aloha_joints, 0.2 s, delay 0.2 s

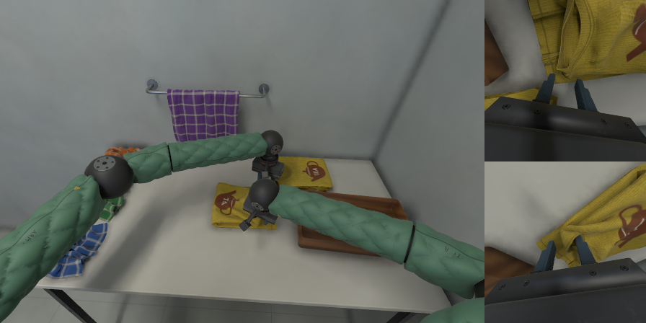R joints 115 65 -119 126 -103 69 -94, 678 -328 48, 32 0 -95, 37 92 13, 39. L joints 95 -12 -97 54 98 -85 43, 842 -353 52, 2 -1 -100, 39 92 0, 39. Torso joints 485. Base. Camera 146 -283 745, 77 3 -64, 5 -100 2
[1.661, -0.211, -1.698, 0.947, 1.707, -1.483, 0.745, 0.35, 2.006, 1.137, -2.082, 2.207, -1.803, 1.212, -1.634, 0.35, 0.485, 0.000, 0.000, 0.000]

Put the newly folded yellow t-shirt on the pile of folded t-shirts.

[1.662, -0.160, -1.691, 1.014, 1.703, -1.466, 0.451, 0.38, 1.991, 1.095, -2.064, 2.209, -1.794, 1.217, -1.290, 0.38, 0.486, 0.000, 0.000, 0.000]
